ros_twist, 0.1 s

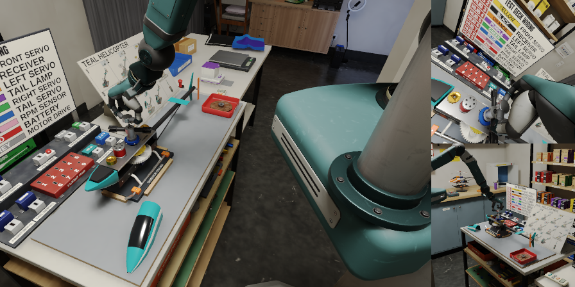R 424 470 202, 0 0 -100, 63 77 0, 13, tips 18 27 107, 17 65 108, 6 45 63. Base. Camera -188 359 604, 76 -17 -63, -18 -98 5

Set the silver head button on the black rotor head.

twist: {linear: {x: 0.002, y: -0.003, z: -0.022}, angular: {x: 0.00, y: 0.00, z: 0.00}}
gripper: {position: 0.000}
thumb: {thumb_x: 0.000, thumb_y: 0.000, thumb_z: 0.000}
index: {index_x: 0.000, index_y: 0.000, index_z: 0.000}
middle: {middle_x: 0.000, middle_y: 0.000, middle_z: 0.000}
cmd_vel: {linear: {x: 0.000, y: 0.000}, angular: {z: 0.00}}
